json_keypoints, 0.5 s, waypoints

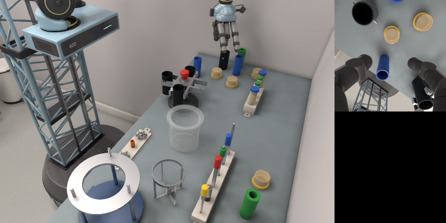R 594 450 198, -1 -1 -100, 68 -73 0, 60, tips 0 -43 176, 30 124 157, 0 40 178, -30 125 157. Base. Camera 977 -676 746, -39 65 -65, 86 51 0
{"arm": {"points": [594.8, 450.6, 318.4, 566.8, 478.6, 198.3, 621.3, 420.6, 198.5], "thumb": [0.0, -42.6, 176.1], "index": [30.3, 124.5, 156.9], "middle": [0.0, 40.3, 178.1], "ring": [-30.3, 124.9, 156.8]}, "base": [0.0, 0.0, 0.000]}

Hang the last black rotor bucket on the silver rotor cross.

{"arm": {"points": [600.0, 538.3, 270.4, 583.9, 574.5, 150.2, 616.4, 500.4, 150.7], "thumb": [0.0, -43.4, 176.1], "index": [30.3, 124.0, 157.4], "middle": [0.0, 41.1, 178.1], "ring": [-30.3, 125.3, 157.0]}}
